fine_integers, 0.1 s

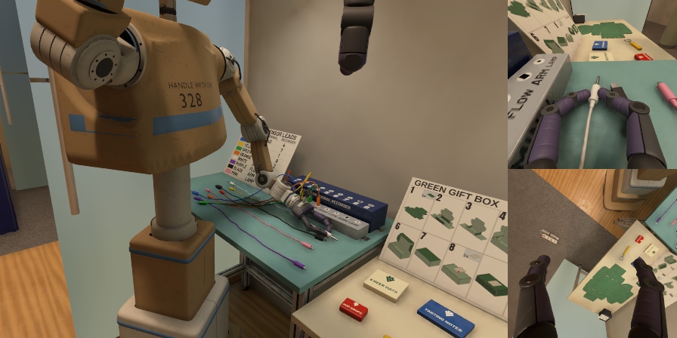R 418 -398 1371, 0 0 -100, 0 100 0, 126, tips 0 -74 146, 0 74 147. L 422 276 854, 81 -47 -36, -51 -86 -1, 9, tips 0 16 145, 0 -10 142. Base. Camera 413 -678 1352, -25 92 -29, 96 27 3
41811,-39779,137148,-4,-31391,-20,12610,0,-7439,14612,0,7363,14674,42249,27554,85439,22878,-6360,15771,898,0,1576,14453,0,-983,14249,0,0,0

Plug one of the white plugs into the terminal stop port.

41913,-39715,137148,-6,-31382,-11,12610,0,-7436,14613,0,7360,14675,41896,27256,85025,22845,-6557,15429,1587,0,2076,14653,0,-1283,14449,-11,-9,1
